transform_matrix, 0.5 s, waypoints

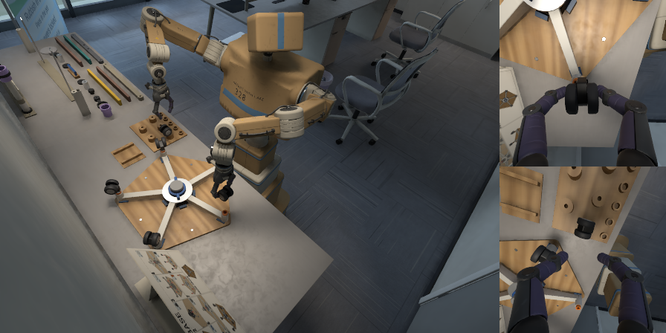R 302 -363 188, 0 0 -100, -100 -9 0, 46, tips 0 -31 146, 0 31 147. L 463 139 177, -1 -1 -100, -100 7 1, 40, tips 0 27 145, 0 -29 146. Base. Camera 943 523 1067, -56 -32 -76, -59 80 9
right matrix: 0.086 -0.996 -0.002 0.302 -0.996 -0.086 0.003 -0.363 -0.003 0.002 -1.000 0.188; gripper: 0.046; thumb: 0.000 -0.031 0.146; index: 0.000 0.031 0.147
left matrix: -0.073 -0.997 -0.012 0.463 -0.997 0.073 -0.010 0.139 0.011 0.011 -1.000 0.177; gripper: 0.040; thumb: 0.000 0.027 0.145; index: 0.000 -0.029 0.146
base: 0.000 0.000 0.000

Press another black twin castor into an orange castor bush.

right matrix: 0.077 -0.997 0.004 0.302 -0.997 -0.077 0.010 -0.363 -0.010 -0.005 -1.000 0.188; index: 0.000 0.032 0.147
left matrix: 0.156 -0.988 -0.003 0.486 -0.988 -0.156 0.003 0.169 -0.003 0.002 -1.000 0.144; gripper: 0.026; thumb: 0.000 -0.008 0.128; index: 0.000 0.022 0.117
